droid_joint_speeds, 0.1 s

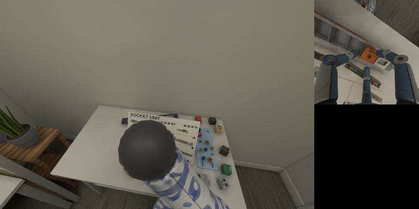R joints -78 32 -31 130 41 27 -77, 278 269 82, -1 2 -100, 0 100 2, 52, tips 0 -34 146, 30 17 146, -29 17 146. Torso joints 583. Base. Camera 21 166 812, 72 12 -69, 16 -99 0

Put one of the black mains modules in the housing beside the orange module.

[0.29, -0.45, -0.31, 0.42, -0.30, 0.00, -0.41, 0.63, 0.000, 0.000, 0.000, 0.000, 0.000, 0.000, 0.000, 0.000, 0.000, -0.005, 0.000, 0.000, 0.00]
